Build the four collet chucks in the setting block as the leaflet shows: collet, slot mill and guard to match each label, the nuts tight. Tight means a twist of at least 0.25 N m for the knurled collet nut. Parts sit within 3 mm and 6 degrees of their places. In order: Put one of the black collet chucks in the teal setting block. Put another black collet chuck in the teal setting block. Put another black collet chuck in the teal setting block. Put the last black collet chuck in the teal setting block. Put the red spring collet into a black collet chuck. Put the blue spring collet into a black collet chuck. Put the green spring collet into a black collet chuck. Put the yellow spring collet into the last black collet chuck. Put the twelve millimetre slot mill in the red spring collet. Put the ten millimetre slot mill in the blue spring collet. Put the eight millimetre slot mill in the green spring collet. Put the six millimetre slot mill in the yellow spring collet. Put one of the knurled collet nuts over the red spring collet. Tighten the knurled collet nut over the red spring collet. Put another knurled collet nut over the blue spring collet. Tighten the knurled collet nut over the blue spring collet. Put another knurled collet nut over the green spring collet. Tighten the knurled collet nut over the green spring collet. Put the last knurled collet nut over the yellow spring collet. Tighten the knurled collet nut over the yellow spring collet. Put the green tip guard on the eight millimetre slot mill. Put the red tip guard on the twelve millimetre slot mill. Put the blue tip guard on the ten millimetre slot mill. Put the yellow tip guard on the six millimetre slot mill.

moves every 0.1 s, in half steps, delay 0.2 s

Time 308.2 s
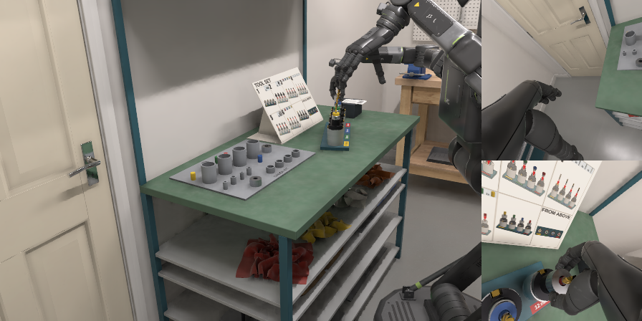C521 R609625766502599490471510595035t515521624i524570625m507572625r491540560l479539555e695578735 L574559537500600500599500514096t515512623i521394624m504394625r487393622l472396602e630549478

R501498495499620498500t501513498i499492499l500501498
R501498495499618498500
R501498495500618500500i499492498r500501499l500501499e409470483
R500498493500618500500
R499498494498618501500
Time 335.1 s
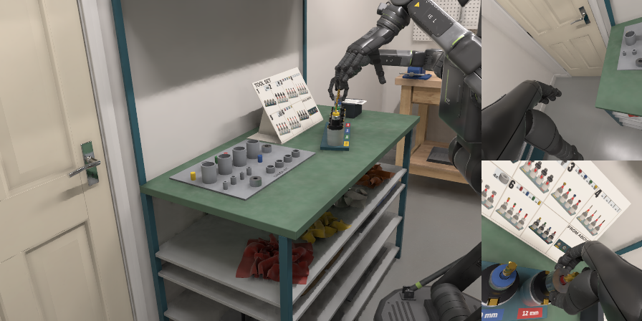C521 R609626766500600500422500563033t515522624i524569625m505571625r490540563l479540556e705582733 L575559537500600500599500514096t515512623i521394624m504394625r487393622l472396602e629549478

R499498498500614500500
R499498498501616497500i496478493r500501497l500501498
R501498497501614497500
R501498497499604498500e401464492
R500498496500588500500r500501499l500501498
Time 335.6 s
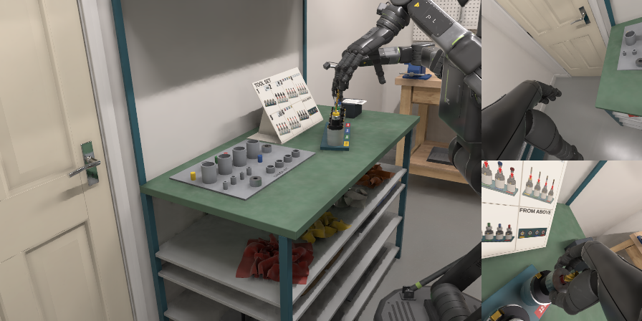C521 R609626766499600500500500600033t515522624i525569625m505571625r490540559l478540553e688574735 L574559537500600500599500514096t515512623i521394624m504394625r487393622l472396602e629549478

R501498495500574500500
R501498495499564498500
R501498495497560499500m500479492r500501499
R500498493497558499500
R502498492498558501500t510539484m500478491r499502499
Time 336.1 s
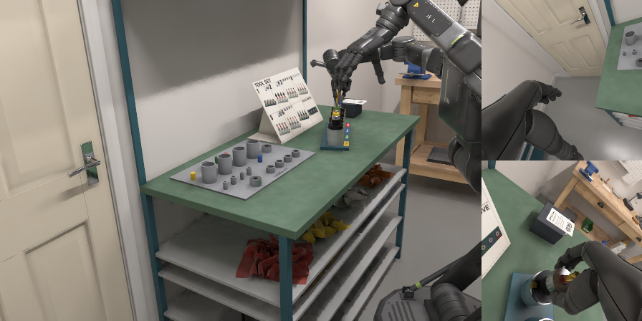C521 R609626766500600501571499571033t512523624i525569626m505572625r490542557l478542551e666568732 L574559537500600500599500514096t515512623i521394624m504394625r487393622l472396602e629549478

R504498491498552501500
R503498489498532501500
Rt513538485m498477491
hold
hold
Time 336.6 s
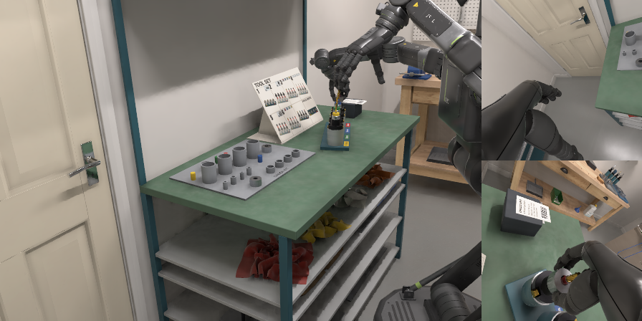C521 R609626767500600501591499540032t509523623i526568625m508573625r489543556l478542551e659568730 L574559537500600500599500514096t515512623i521394624m504394625r487393622l472396602e629549478

R501498490498518501500t514539484
R501498490498536501500
R500498488498550501500t515539484
R502498487496556500500e454496480 Le499498503
R502498487497560502500e449492476
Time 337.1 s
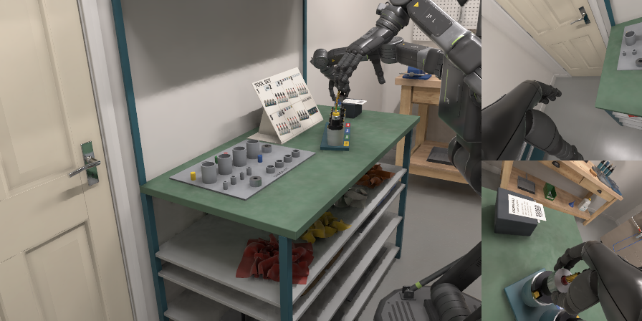C521 R609626767500600502595499530031t511523624i526567625m507573625r489543556l478542551e656569729 L574559537500600500599500514096t515512623i521394624m504394625r487393622l472396602e630549478

R500498488498558501500e447492472 Le499496503
R499498487498540501500t517539484m497475490e463498480
Rt518539483i494479492m498476490
hold
Rt521540483i493478491m500477490
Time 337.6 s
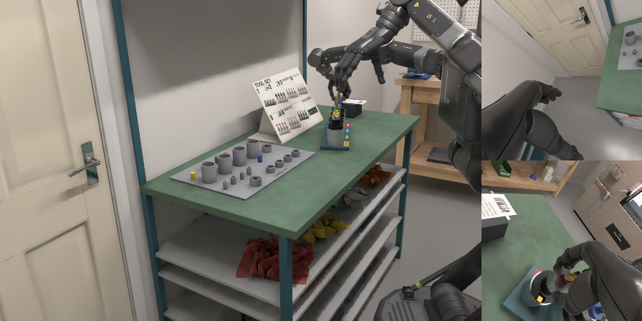C521 R609626767501600501599499488031t508524623i527567625m506572626r489543556l478542551e646567724 L574559537500600500599500514096t515512623i521394624m504394625r487393622l472396602e630549478

hold
R499498489498500504500t512521495i496488497m500488496
R497498490498494504500t499500500i501499500m499500500
R498498492498474501500t500499500i501500500m499501500
R498498492498446501500t500499500i500501500m499501500
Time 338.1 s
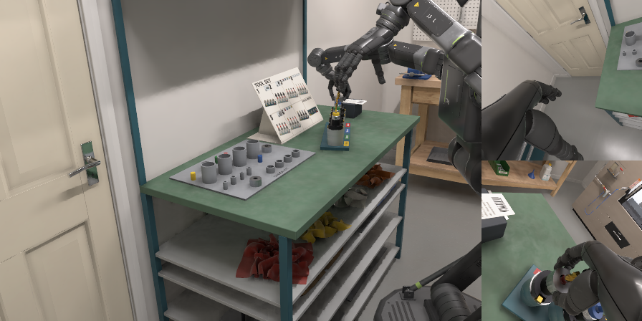C521 R609626766501600501599500489032t509523624i526568626m506572626r489543556l478542551e646567724 L574559537500600500599500514096t515512623i521394624m504394625r487393622l472396602e630549478

R499498494498422501500t499499500i499501500m499502500
R500498496498412501500t499497500m500502500
R499498498498410501500t502493500i499506499m500508500r500498504l500499503
R499498498498410501500t504490500i499511499m501510500r500499503
R499498498500410500500t505493501i498510499m501507500r500498507l501498506
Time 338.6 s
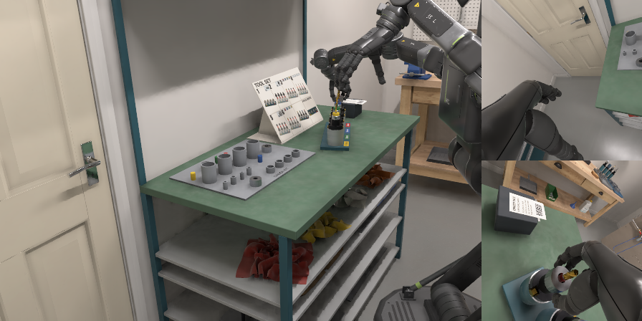C521 R609626765500600501590499543040t508520624i527574626m505575626r489543556l478542551e657564729 L574559536500600500599500514096t515512623i521394624m504394625r487393622l472396602e630549478

R501498497500412500500i497504500m501501500r500499504l501499503e584530521
R501498497500414500500t502500500i498499500m501498499r500500504l500500503
R503498498500422500500t502501500r500500502l500500502
R502496499500442500500r500500502
R501498497500470500500r500500502
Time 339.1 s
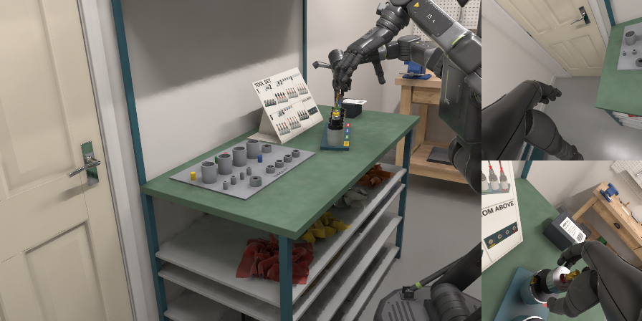C521 R609626766500600500535500594055t514512624i524582625m506582625r490541563l478540557e676568734 L574559537500600500599500514096t515512623i521394624m504394625r487393622l472396602e630549478

R499498498l501500501
Rr500499501
hold
R499494498t500497500i500503500m500503500r500499501l500499501
R501478497500498500500t500496500i500504500m500504500
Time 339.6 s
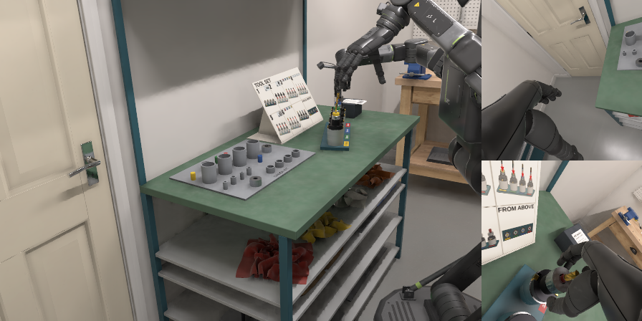C521 R609626766500600500516500599054t515512625i524582625m507581625r490541566l479540559e684572735 L574559537500600500599500514096t515512623i521394624m504394625r487393622l472396602e630549478

R499454498500496500500
R493424492500490500500
R482408485500482500500
R455428461500476500500
R427462440500472500500
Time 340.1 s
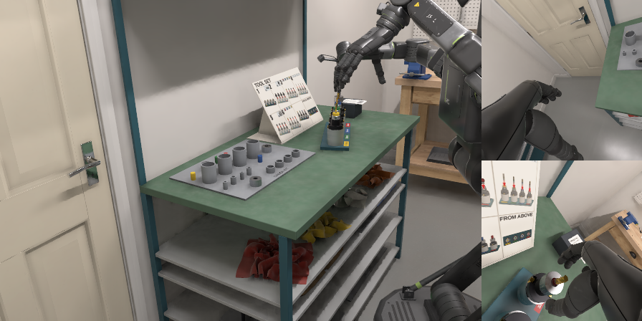C521 R608616765500600500511500599062t515509625i524585625m507585625r490540566l478539560e684571735 L574559537500600500599500514096t515512623i521394624m504394625r487393622l472396602e630549478

R410494427500470500500
R406514425500468500500
R407524426500464500500
R409524425500462500500e435478484
R409522425500462500500e435476479
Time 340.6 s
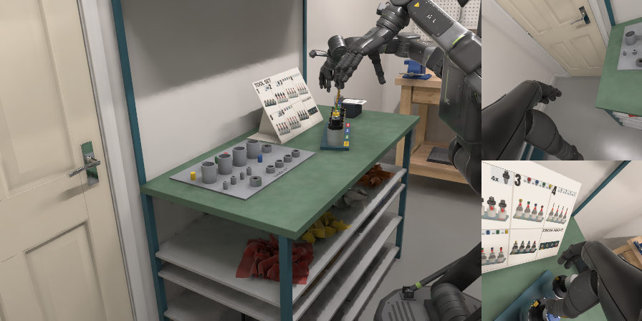C521 R589611750500600500485500599062t515509624i524585625m507585625r490540566l478539560e673565734 L574559536500600500599500514096t515512623i521394624m504394625r487393622l472396602e630549478

R409522425499460503500
R410524427499460503500
R409524425499458503500
R407524426500458500500
R408522428500460500500
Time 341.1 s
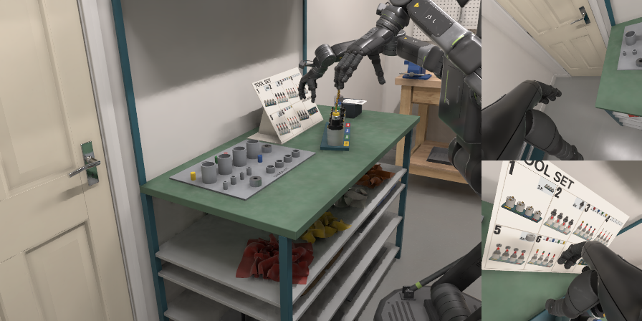C521 R566618731500600500453500588062t515509624i524585625m507585625r490540566l478539560e657560728 L574559536500600500599500514096t515512623i521394624m504394625r487393622l472396602e630549478

R410522427499460503500
R410524427499460503500
R410522427501462502500
R410522427501464502500
R411528429499466503500
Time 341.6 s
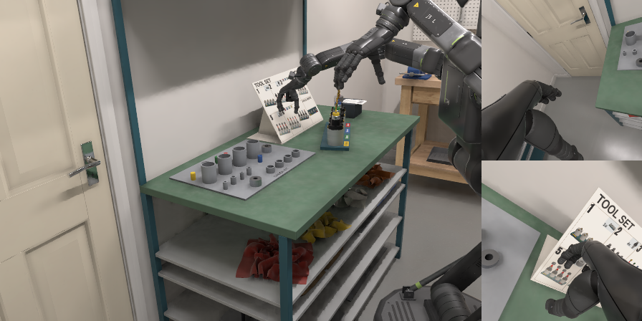C521 R543624713501600500425501566062t515509624i524585625m507585625r490540566l478539560e639562719 L574559536500600500599500514096t515512623i521394624m504394625r487393622l472396602e630549478

R414536434499470503500
R426556443501472502500
R442574455501476502500
R464582472501482502500
R482572489499488503500
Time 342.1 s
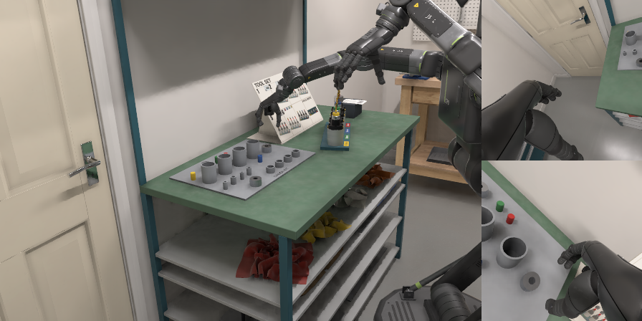C521 R522635696501600500410501544062t515509624i524585625m507585625r490540566l478539560e621569703 L574559536500600500599500514096t515512623i521394624m504394625r487393622l472396602e630549478

R496550500
R501528502
hold
hold
hold
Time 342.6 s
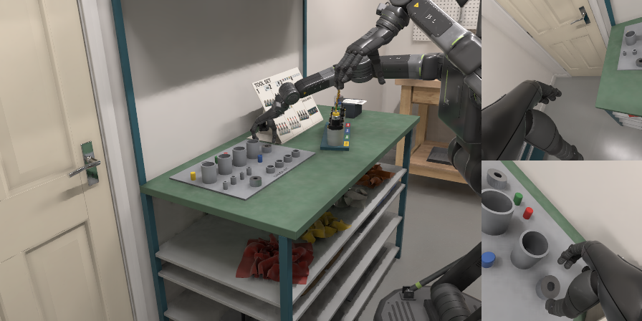C521 R518649693500600500407500537062t515509624i524585625m507585625r490540566l478539560e616579696 L574559536500600500599500514096t515512623i521394624m504394625r487393622l472396602e630549478

hold
hold
R505498504
R506498506
hold
hold
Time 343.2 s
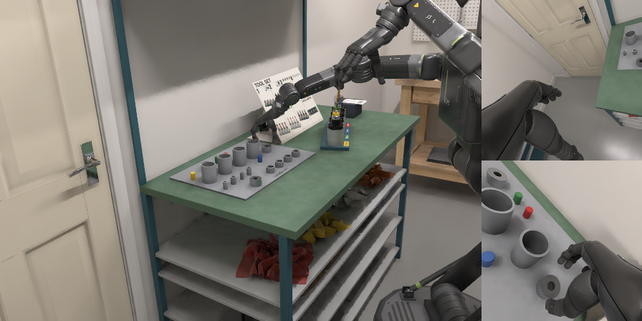C521 R518649694500600500407500537062t515509624i524585625m507585625r490540566l478539560e616580696 L574559536500600500599500514096t515512623i521394624m504394625r487393622l472396602e630549478

hold
R503506498
R504514495
R506522494500498500500
R505522497
R503524501
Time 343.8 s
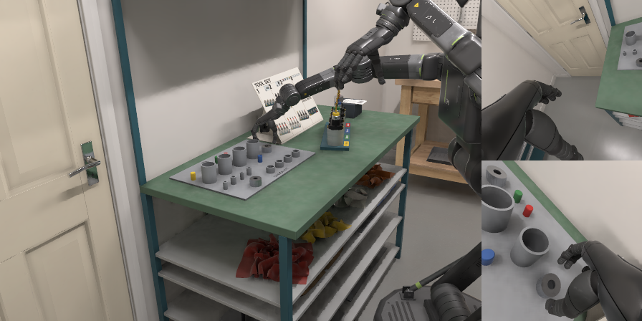C521 R518651693500600500407500537062t515509624i524585625m507585625r490540566l478539560e617580696 L574559536500600500599500514096t515512623i521394624m504394625r487393622l472396602e630549478

R503524501
R503520501
R503512501
R501504502
hold
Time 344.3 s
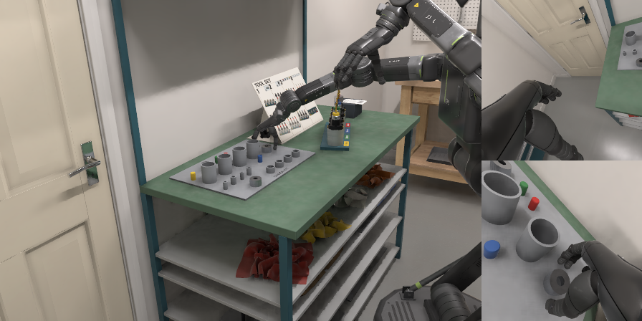C521 R519657693500600500407500536062t515509624i524585625m507585625r490540566l478539560e616584695 L574559536500600500599500514096t515512623i521394624m504394625r487393622l472396602e630549478

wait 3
Rt500503500i500497500m500497500
Rt500505500i500494500m500495500
Rt500505500
Rt500504500i500495500m500495500
Rt500504500i500495500m500495500
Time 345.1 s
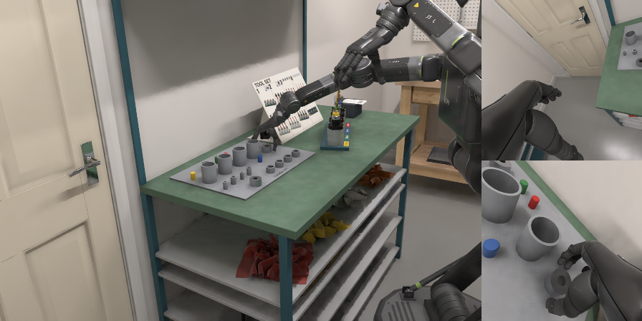C521 R519658693500600500407500536055t515512625i524581625m507582625r490540566l478539560e616584695 L574559536500600500599500514096t515512623i521394624m504394625r487393622l472396602e630549478

Rt500504500i500495500m500495500
Rt500504500i500495500m500496500
Rt500504500i500495500m500496500
Rt500504500i500495500m500496500
Rt500499500i500495500m500496500
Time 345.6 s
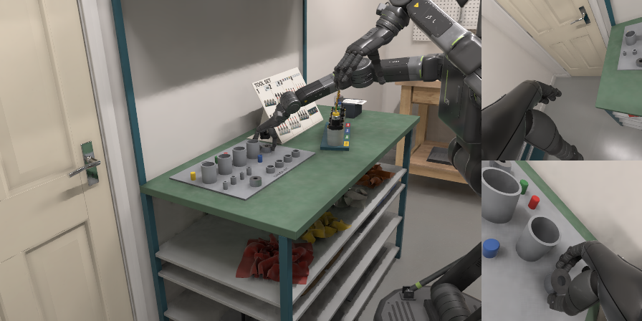C521 R519658693500600500407500536043t515517625i524574625m507575625r490540566l478539560e616584695 L574559536500600500599500514096t515512623i521394624m504394625r487393622l472396602e630549478

R503498501i500495500m500496500
Ri499500500m500496500
Rm500495500
Rt500505500i499498500m500499500
Rt501511499i500494499m500497499r500501498l501501498
R503490501t501516497i500492498m499495498r500500497
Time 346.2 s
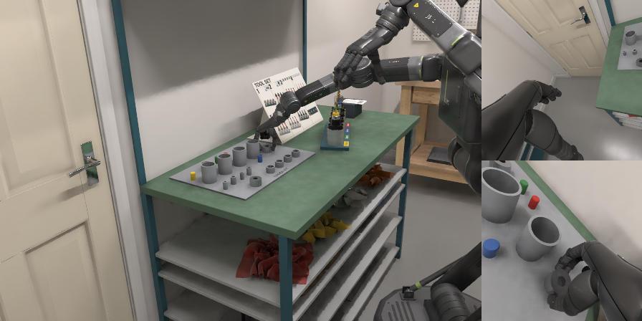C521 R518658693500600500407500536039t515516625i523570625m507569625r490540566l478539560e616584695 L574559536500600500599500514096t515512623i521394624m504394625r487393622l472396602e630549478

R502482499t501513498l501501497
R502468499t500510498i499495499m500496498r500500497
R503460501r500500497l501500498
R501464502r500500497l500500498
R502476499t501511498i499494498m500495498r500500497l500500498
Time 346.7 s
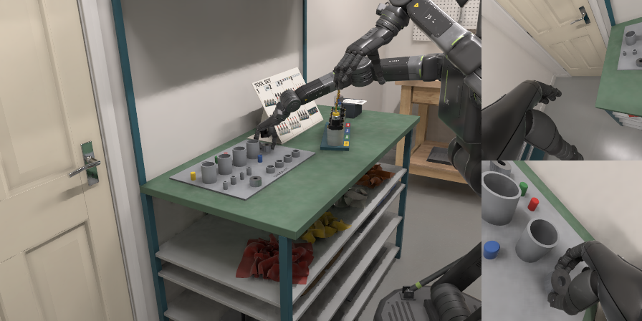C521 R519654693500600500407500536035t515519624i524569625m506569625r490540563l479540556e617581696 L574559536500600500599500514096t515512623i521394624m504394625r487393622l472396602e630549478

Rt501513498i499493498m499494498l500500498
Rt501514497i499492498m499493498r500501497l500501498
Rl500501498
R503496501m500494498r500501498l500501498
R503496501r500501498
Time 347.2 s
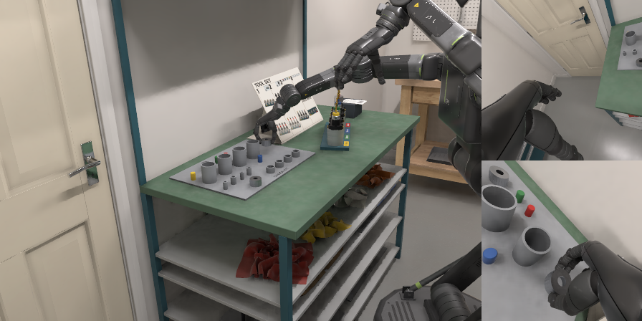C521 R519650693500600500407500536035t515519624i523568625m506569625r490541558l478541553e617580697 L574559536500600500599500514096t515512623i521394624m504394625r487393622l472396602e630549478

R511492507e505490509
R527484515e516480528
R549472530t501514498r500502499l500501499e538466554
R572460542
R588452553
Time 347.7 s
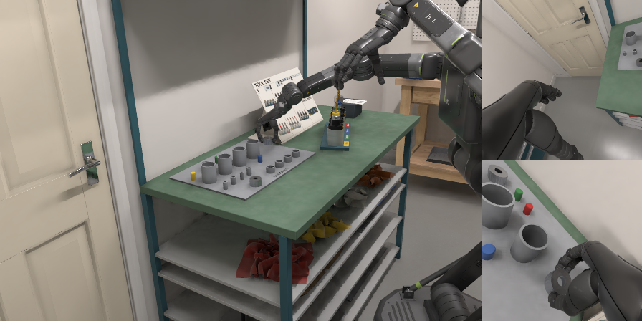C521 R521649695500600500407500536035t515519624i523568625m506569625r490542556l478541551e618578699 L574559536500600500599500514096t515512623i521394624m504394625r487393622l472396602e630549478

R594450555
R597448557
R596448556
R596446556
R596446556
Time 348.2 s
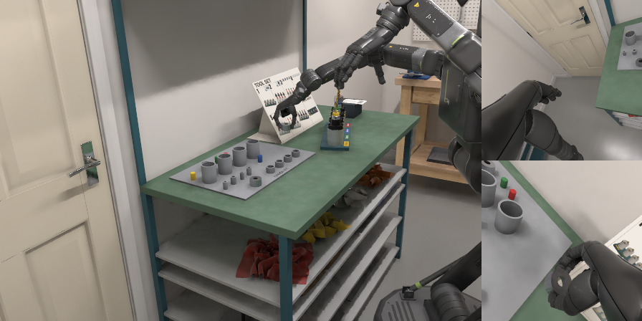C521 R543637708499600500407499536035t515519624i523568625m506569625r490543556l478542550e637569719 L574559536500600500599500514096t515512623i521394624m504394625r487393622l472396602e630549478

R596446556
R596448556
R597446557
R596446558
R595446557
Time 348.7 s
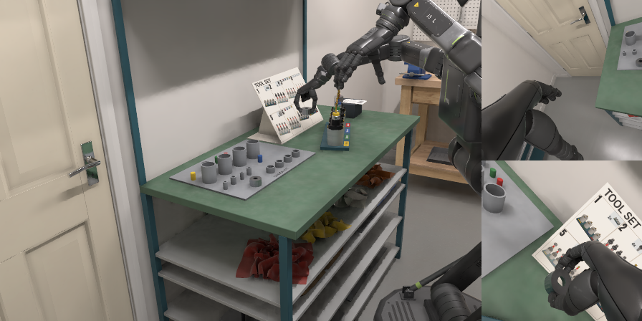C521 R567625722499600500407499536035t515519624i523568625m506569625r490543556l478542550e664567732 L574559537500600500599500514096t515512623i521394624m504394625r487393622l472396602e630549478

R595448554
R596448556
R595448557
R587454552
R572466542e554534490
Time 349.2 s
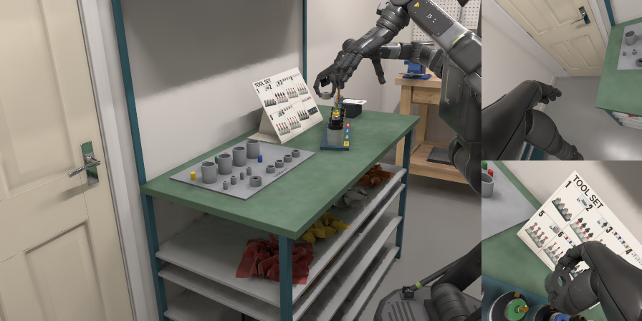C521 R590613736499600500407499536035t515519624i523568625m506569625r490543556l478542550e689573735 L574559537500600500599500514096t515512623i521394624m504394625r487393622l472396602e630549478

R549482530
R524498514
R506506503
R499504498
hold
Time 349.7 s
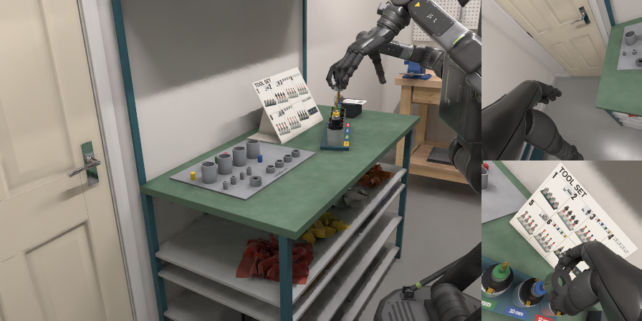C521 R604608744499600500407500536035t515519624i523568625m506569625r490543556l478542550e702581733 L575559537500600500599500514096t515512623i521394624m504394625r487393622l472396602e630549478

hold
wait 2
R498498497
R495498496
hold
hold
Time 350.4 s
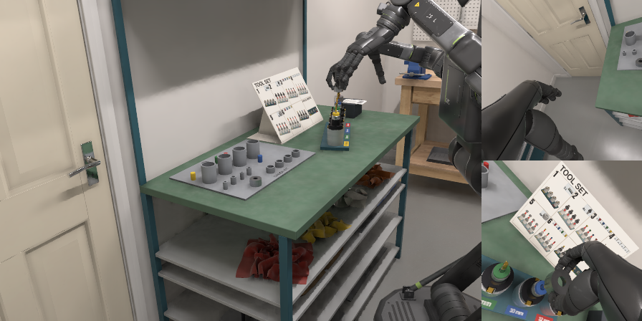C521 R603609744500600500407500536035t515519624i523568625m506569625r490543556l478542550e702580733 L574559537500600500599500514096t515512623i521394624m504394625r487393622l472396602e630549478

hold
R501512497
R501530497
R499550498
R499558498
R499554498
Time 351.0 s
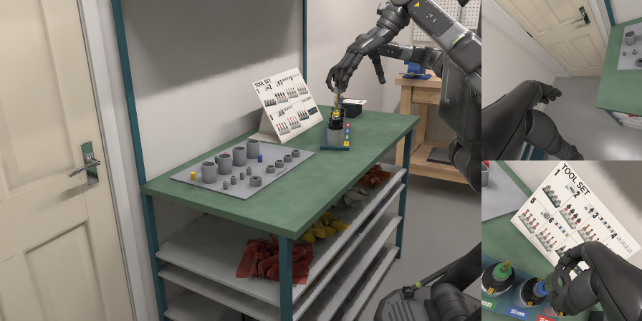C521 R603612744500600500407500536035t515519624i523568625m506569625r490543556l478542550e702581733 L574559537500600500599500514096t515512623i521394624m504394625r487393622l472396602e630549478

R501546497
R499530498
R499518498
R499506498
hold
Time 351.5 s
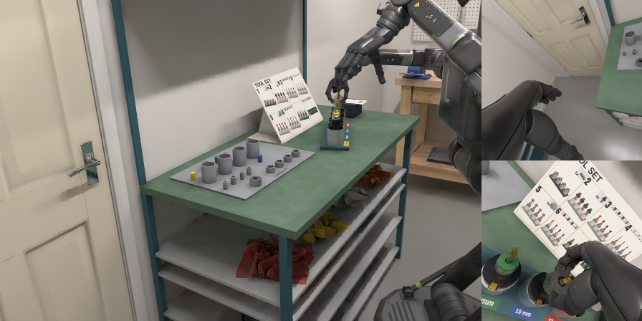C521 R603625744500600500407500536035t515519624i523568625m506569625r490543556l478542550e704581733 L574559537500600500599500514096t515512623i521394624m504394625r487393622l472396602e630549478

Rt501515497m500495499
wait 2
R499500498500518500500
R499500498500538500500e489500501
R499500498500566500500
R500500500499590498500
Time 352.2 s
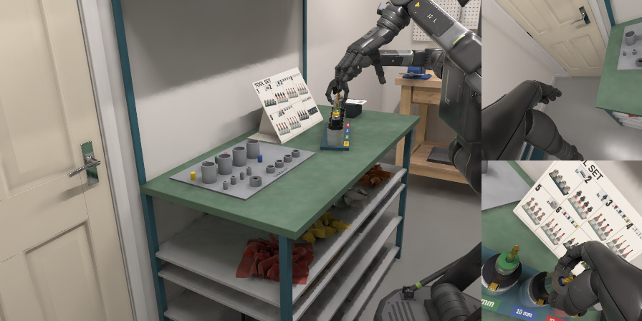C521 R603625744500600500408500540035t514519624i524568625m506569625r490543556l478542550e704581733 L575559537500600500599500514096t515512623i521394624m504394625r487393622l472396602e630549478

R500500500499606498500t503514497
R500500500502610499500
R502500499502612499500
R502500499501612497500e395456498
R502500499499612498500t504513498m500493498
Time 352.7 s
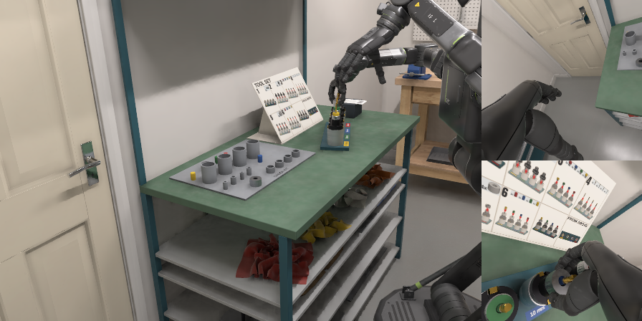C521 R603625744499600499460500592034t514519624i524568625m506570625r490543556l478542550e692576735 L574559537500600500599500514096t515512623i521394624m504394625r487393622l472396602e630549478

R502500499499610498500e402464485
R502500496499612498500
R502498496499612498500
R501500497499610498500
R501500497499610498500e435484475
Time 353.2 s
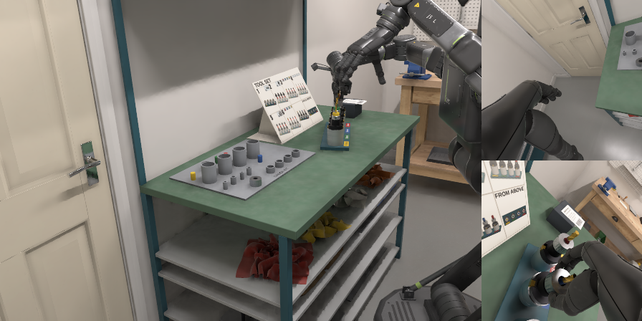C521 R604625745499600500552500585035t515519624i524568625m506569625r490543556l478542550e668567733 L574559536500600500599500514096t515512623i521394624m504394625r487393622l472396602e630549478

R501500495499610498500e441476474
R501498495500612500500e449478476
R500500496498612501500e461490481
R500500496499610503500t500514498i498492498m500495499
R500500496501610502500
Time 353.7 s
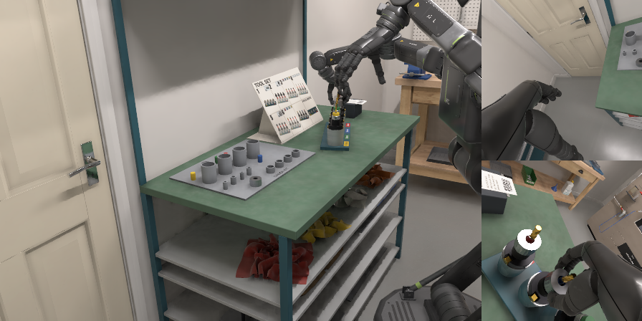C521 R605625744500600500600500496035t517519624i524568625m507569625r490543556l478542550e651563726 L574559537500600500599500514096t515512623i521394624m504394625r487393622l472396602e630549478

R500500496500610500500e510516506
R498500497498610501500
R498500497499610503500
R498500497501612502500
R498500497501612502500
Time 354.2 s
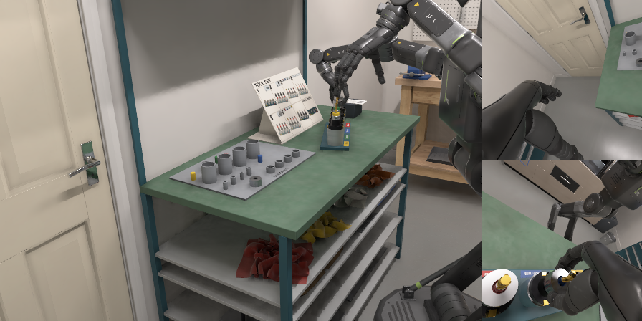C521 R604625744501600500563500422035t516519624i523568625m507569625r490543556l478542550e652566727 L574559537500600500599500514096t515512623i521394624m504394625r487393622l472396602e630549478

R498500497499610503500
R496500498499610503500
R497500499499612503500
R497500499501606502500
R497500499499572503500t500515497
